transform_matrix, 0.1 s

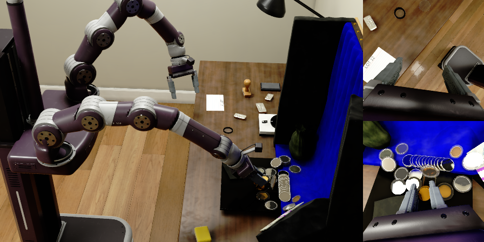R 756 -137 61, 63 20 -75, 30 -95 0, 29. L 458 314 113, 22 -38 -90, -87 -49 -1, 94. Camera 616 -1514 1285, -8 81 -58, 100 9 -1
right matrix: 0.712 0.305 0.632 0.756 0.231 -0.952 0.199 -0.137 0.663 0.004 -0.749 0.061; gripper: 0.029
left matrix: 0.442 -0.870 0.219 0.458 -0.785 -0.493 -0.375 0.314 0.435 -0.006 -0.901 0.113; gripper: 0.094

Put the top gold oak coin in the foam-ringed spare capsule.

right matrix: 0.711 0.313 0.630 0.754 0.237 -0.950 0.204 -0.130 0.662 0.005 -0.750 0.065; gripper: 0.027
left matrix: 0.441 -0.870 0.220 0.458 -0.785 -0.493 -0.375 0.314 0.435 -0.008 -0.901 0.113
